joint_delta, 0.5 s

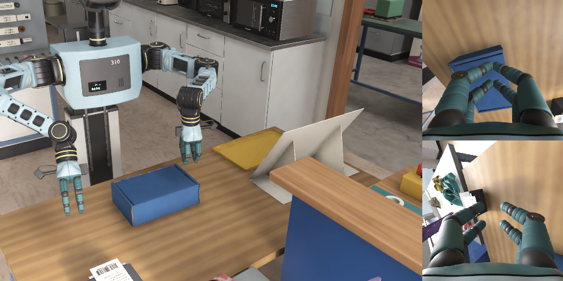R joints 108 54 -122 99 -125 52 74, 629 -307 156, 65 -14 -75, -73 15 -66, 25, tips 19 -21 131, 19 21 131, -19 21 131, -19 -21 131. L joints 89 21 -86 68 -92 93 32, 568 106 169, 0 0 -100, 97 -26 0, 0, tips 18 7 130, 19 -6 130, -19 -5 131, -19 8 130. Torso joints 668. Base. Camera 1657 -552 890, -74 50 -45, 55 84 3

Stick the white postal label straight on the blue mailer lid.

R487501486420488437479499t500500500i500500500m500500500r500500500 L500500500500500501500500t500499500i500504499m500503499r500496499 B500500500
